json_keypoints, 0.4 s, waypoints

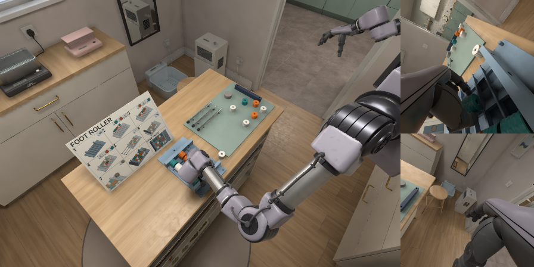R 487 -386 1201, 0 0 -100, 100 0 0, 96, tips 15 -12 123, 26 105 124, 5 106 125, -16 106 122, -40 102 103. L 413 454 894, 39 13 -91, -43 90 -6, 19, tips 15 -22 124, 22 -68 126, 5 -44 66, -12 -41 60, -27 -39 54. Base. Camera -32 679 1837, 50 -29 -81, -50 -86 0
{"right": {"points": [486.8, -385.9, 1320.5, 428.8, -385.9, 1200.5, 544.8, -385.9, 1200.5], "thumb": [15.0, -12.0, 123.1], "index": [25.9, 105.4, 124.4], "middle": [5.0, 106.3, 125.3], "ring": [-16.1, 106.2, 121.7], "little": [-39.7, 102.0, 103.2]}, "left": {"points": [366.2, 438.5, 1003.5, 405.0, 471.0, 893.0, 421.7, 436.1, 895.3], "thumb": [15.2, -22.2, 124.0], "index": [22.3, -68.0, 125.9], "middle": [5.0, -43.9, 66.5], "ring": [-11.5, -41.2, 59.6], "little": [-27.4, -38.9, 53.9]}, "base": [0.0, 0.0, 0.000]}

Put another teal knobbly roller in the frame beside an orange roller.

{"right": {"points": [487.2, -386.1, 1320.8, 429.2, -386.1, 1200.8, 545.2, -386.1, 1200.8]}, "left": {"points": [392.2, 446.6, 1006.0, 414.3, 465.9, 889.0, 424.7, 444.6, 889.9], "thumb": [16.9, -28.2, 123.2], "index": [21.3, -62.0, 124.2], "middle": [5.0, -43.9, 66.6], "ring": [-11.6, -41.1, 59.7], "little": [-27.6, -38.8, 53.4]}, "base": [0.0, 0.1, 0.000]}
